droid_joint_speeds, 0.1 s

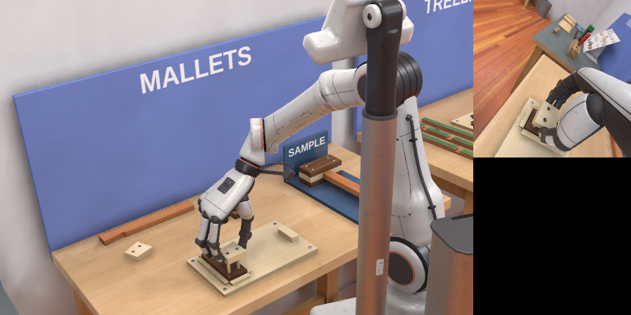R joints -26 9 119 27 68 -130, 391 315 92, 0 0 -100, -35 94 0, 50, tips 21 30 177, 34 102 178, 9 102 178, -15 61 79, -31 59 72. Torso joints 478. Base. Camera -842 553 973, 87 -19 -45, -24 -97 -6

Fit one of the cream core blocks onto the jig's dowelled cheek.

[0.00, 0.04, 0.01, 0.04, -0.05, -0.03, 0.74, 0.000, 0.000, 0.000, 0.000, 0.000, 0.000, 0.000, 0.000, 0.000, 0.000, 0.000, 0.000, 0.000, 0.000, 0.000, 0.000, 0.000, 0.000, 0.00]
